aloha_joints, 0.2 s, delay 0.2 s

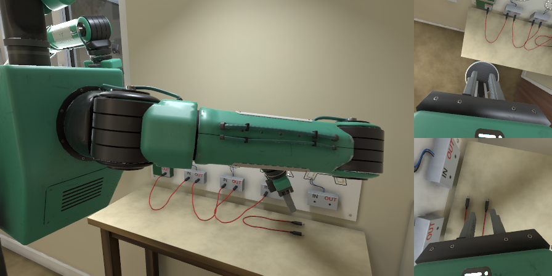R joints 80 54 -99 99 -123 82 -68, 623 -392 105, 21 -37 -91, -87 -50 0, 32. L joints 129 40 -84 134 -58 94 -76, 337 132 464, 20 4 -98, 15 -99 -1, 26. Torso joints 738. Camera -210 -586 532, 82 52 -23, 54 -84 0
[2.253, 0.703, -1.462, 2.346, -1.014, 1.644, -1.318, 0.23, 1.394, 0.936, -1.727, 1.724, -2.147, 1.439, -1.189, 0.29, 0.738]

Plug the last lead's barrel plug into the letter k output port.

[2.253, 0.703, -1.462, 2.346, -1.014, 1.644, -1.318, 0.23, 1.346, 0.897, -1.710, 1.606, -2.119, 1.485, -1.011, 0.29, 0.738]
